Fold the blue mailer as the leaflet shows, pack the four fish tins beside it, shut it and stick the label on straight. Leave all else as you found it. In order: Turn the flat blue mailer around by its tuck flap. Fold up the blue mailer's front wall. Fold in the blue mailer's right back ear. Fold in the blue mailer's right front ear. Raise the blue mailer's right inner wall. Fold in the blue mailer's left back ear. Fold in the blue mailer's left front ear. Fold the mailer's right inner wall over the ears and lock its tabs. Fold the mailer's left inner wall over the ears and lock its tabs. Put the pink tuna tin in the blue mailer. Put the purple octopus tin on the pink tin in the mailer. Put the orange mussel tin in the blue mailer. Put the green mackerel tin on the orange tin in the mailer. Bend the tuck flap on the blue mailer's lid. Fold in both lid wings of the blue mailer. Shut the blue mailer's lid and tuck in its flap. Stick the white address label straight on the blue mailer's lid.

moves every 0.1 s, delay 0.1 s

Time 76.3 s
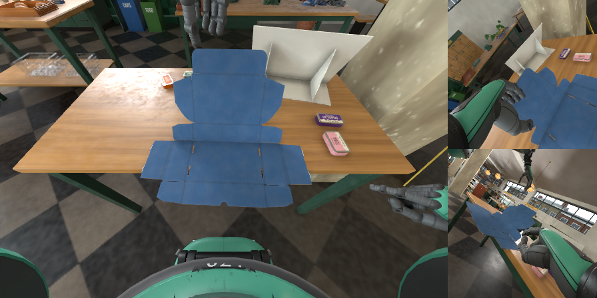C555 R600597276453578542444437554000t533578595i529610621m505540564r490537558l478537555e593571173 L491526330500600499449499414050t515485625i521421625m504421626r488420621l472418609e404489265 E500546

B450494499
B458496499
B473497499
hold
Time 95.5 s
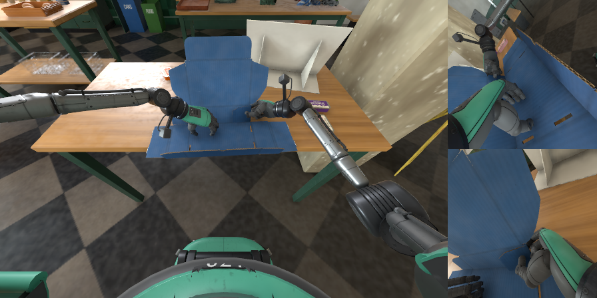C555 R519607373411545492508532594000t518537605i519555607m506545561r490543556l478542551e583584271 L479613348499597523400501493047t516484624i521424625m504421626r488420621l472418609e398536284 E500546

Li501487501
hold
Lt499503500i501486501
hold
Lt499503500i502485501
hold
Ri501493497 Li502485500
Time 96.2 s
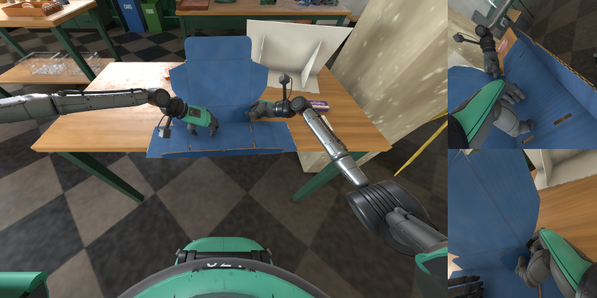C555 R519607373411545492508532594000t518537605i519555607m506545561r490543556l478542551e583584271 L479613348500597523400502493050t515487624i521423625m504421626r488420621l472418609e398537284 E500546

Rt500502499i500497499 Lt500499500i502484500
Rt500499500i500501500m500500501
Rm500500501 Li502484500
Rt500498500i500502500m500500501 Lt501498500
Rt500497500i500502500m500500501
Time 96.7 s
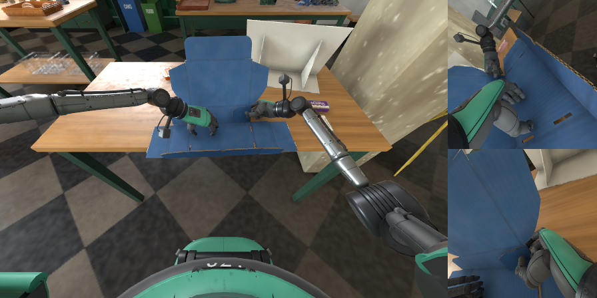C555 R519608372411545492508532594001t518536604i519556607m506546561r490543556l478542551e583584271 L479613348500597523400502493051t515487624i521420625m504421626r488420621l472418609e398537284 E500546

Rt500495501i499505500m500499502
Rt499489502i498511500m500498507r500499502l500500503 Lt501498500
Rt498482501i498516500m500497511r500498506l501498505
Rt497481501i498515500m500498514r500499504l501497505 Lt501497500i501488500
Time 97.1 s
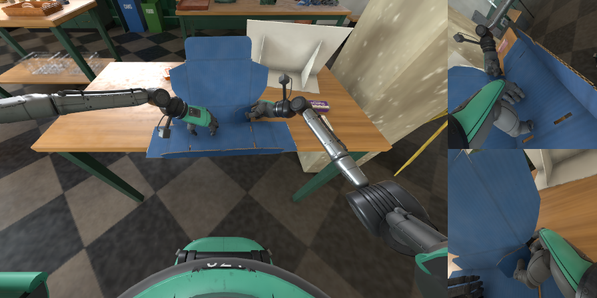C555 R520607373411545492508532594017t517524606i517568607m506544564r490542558l478541554e583584271 L479613348500597523400502493052t515487624i521419625m504421626r488420621l472418609e398537284 E500546

Rt498486499m500500511r500499506l501498504
Rt500497500m500501511r500499505l500500503
Rt501503499m500501510l500500502 Li502490501
R494503498500500500500m499501509l500500502
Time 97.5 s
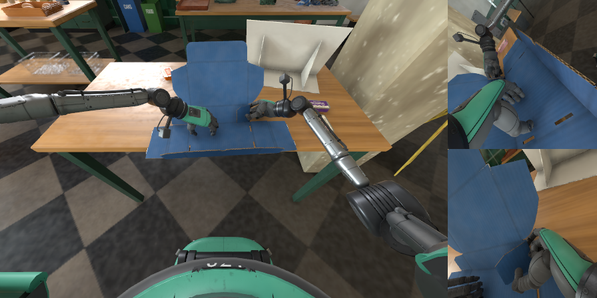C555 R520607373411545493508532594031t516514607i516577607m506544574r490540564l478539558e583584271 L479613348500597523400501493052t515487624i521418625m504421626r488420621l472418609e398537284 E500546

R497502497500501499500m499500507r500500501 Lt501497501i502491501
R502500499501503497500m499501505 Lt500499500i501489499
R504499499502503497500i500499500m500501502 Lt500492499i500500499m500502499
R506499500502503497500 Lt501485497i500507499m500504499
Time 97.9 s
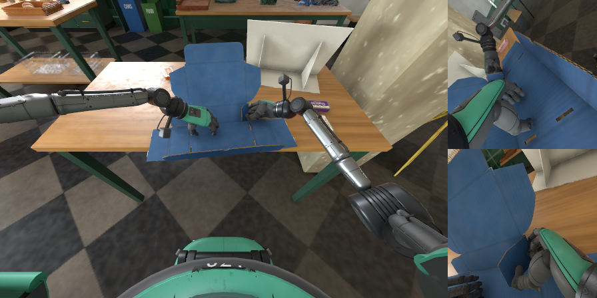C555 R520607372412548496512530595029t516517607i516578607m505545582r490540566l478539559e585585269 L479613348500597523400502493050t515483624i521414626m504421625r488420621l472418609e399537284 E500546

R508499500502503497500i500498500m501498497 Lt501480496i500511499m500505499
R508498500502503497500m500498494 Lt501487498
R507498500502503497500m500499494 Lt499513502i501506500m500498500r500502500l500502500
R506498499502503497500m500500495 Lt499519503i501504501m500495501r499500500l500500501
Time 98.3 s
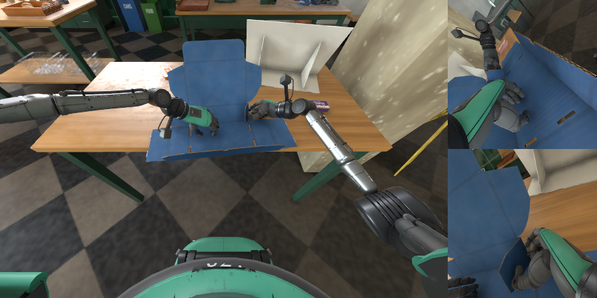C555 R523606371414551501517527595028t516517607i516576608m506543577r490540566l478539559e587585267 L480613348501597523400502493033t516470622i520418625m504425624r488420621l472419609e398537284 E500546

R506499500502503497500
R513498505505503495500 Lt500512501i501504501r500499500l500499500
R521497513508501492500i500501500 Lt501509501i501505501
R525498517510496491500 Lt501507501
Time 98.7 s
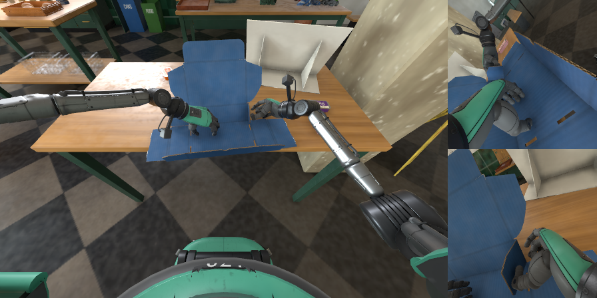C555 R528606373418557508522519596028t516517607i516576608m506543574r490540566l478539559e590584266 L480613348501597523400502493051t514485624i521418626m504421625r488420621l472418609e398537284 E500546

R524499518509491492500 Lt501505500i501506500
R516500513506492495500 Lt502503500
Li501506499
Li501507500
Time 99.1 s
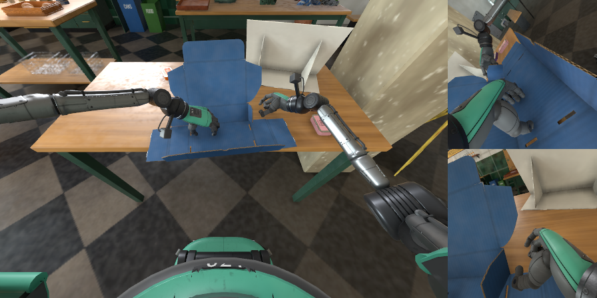C555 R535605378422562505514509599028t516517607i516577608m506543574r490540566l478539559e590581269 L480613348501597523400502493053t514488624i521419626m504421625r488420621l472418609e398537284 E500546

hold
R500501501 Lt502501501
R509500501e506496499 Lt502500500i501508499
R530497502 Lt502499500
R546490498 Li500509499
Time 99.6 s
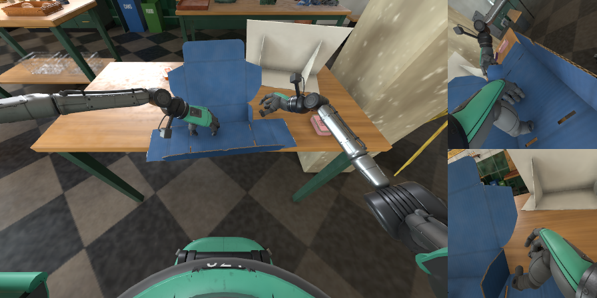C555 R538605378422562506514509599028t516517607i516577608m506543574r490540566l478539559e592580269 L480613348500597523400502493053t515488624i521419625m504421625r488420621l472418609e399537284 E500546

R546482488 Lt502499500
R534474475
R521467464 Lt502497501i500509500
R508469460502497497500
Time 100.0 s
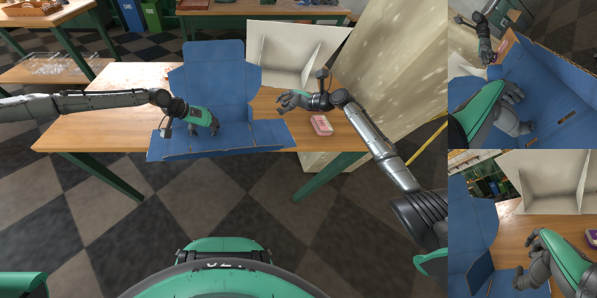C555 R554597372422562506515508599028t516517607i516577608m506543574r490540566l478539559e603576260 L480613348500597523400502493053t515488624i521420625m504421625r488420621l472418609e398537284 E500546

R494481463507491491500
R485494469511485486500 Lt502497500
R482500472513482484500 Lt502497499
R482500472513482483500 Lt503496499
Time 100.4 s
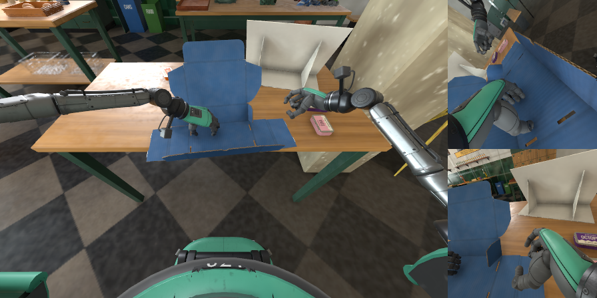C555 R553591357431572504502496600028t516517607i516577608m506543574r490540566l478539559e611573251 L480613348500597523400501493052t514487625i521420626m504421625r488420621l472418609e399537285 E500546

R482500471513482483500 Li501509499
R482500471514482483500 Lt502497500
R482501471514483484500
R482501471513483484500
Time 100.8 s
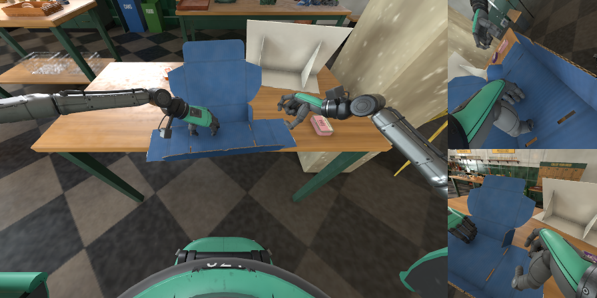C555 R546591345449586505475479595028t516517607i516577608m506543574r490540566l478539559e615570245 L480613348500597523400502493050t515486624i521421625m504421625r488420621l472418609e399537284 E500546

R482501471513483483500e511485490
R482501471513483483500
R482502470514483483500 Li501507500
R484509473512484485500
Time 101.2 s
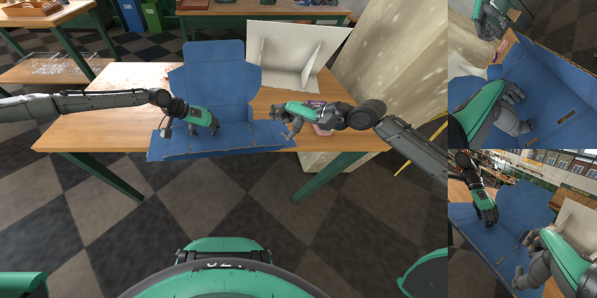C555 R540592334468594513449471581028t516517607i516577608m506543574r490540566l478539559e619564241 L480613348500597523400502493050t515486624i521421625m504421625r488420621l472418609e399537284 E500546

R488526479509487488500
R492538487505492493500
R496538494502496497500
R500524504501499500500 Lt501498500
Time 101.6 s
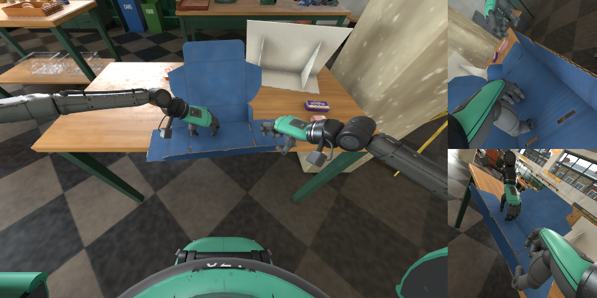C555 R537602326479596520433471569028t516517607i516577608m506543574r490540566l478539559e619565238 L480613348500597523400502493049t516485624i521421625m504421625r488420621l472418609e399537284 E500546

R504507519502501501500
R504494531503502502500
R498488536503502503500
R489488533503501504500 Li500507499
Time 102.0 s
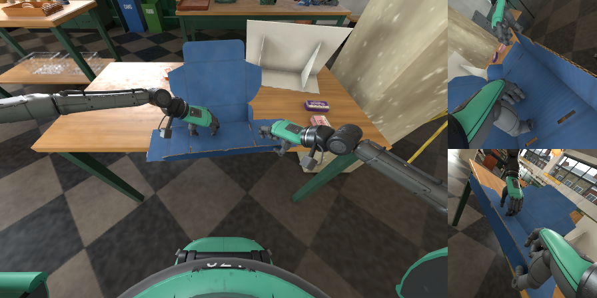C555 R538604334478595524434468568028t517517607i516577608m506543574r490540566l478539559e616570242 L480613348500597523400502493049t515486624i521421625m504421625r488420621l472418609e399537284 E500546

R479490528503499503500t499500500
R473491522503498502500 Lt500498500i500506499
R467494515501497500500
R465497508498495498500
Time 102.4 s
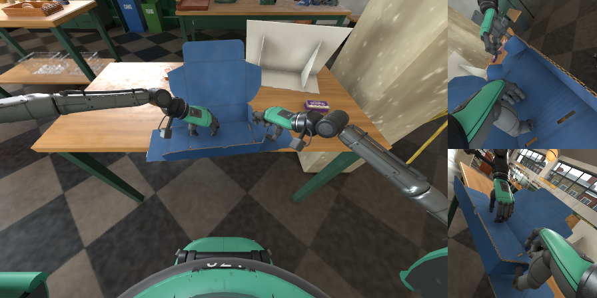C555 R529600344474593526435463566029t516516607i516577608m506543574r490540566l478539559e608577251 L479613348500597523400501493049t515486624i521422625m504421625r488420621l472418609e399537285 E500546

R466500497495491495500t500501500
R470504489493489492500 Lt501498501
R474506483492487490500 Li501505501
R478507481492487489500
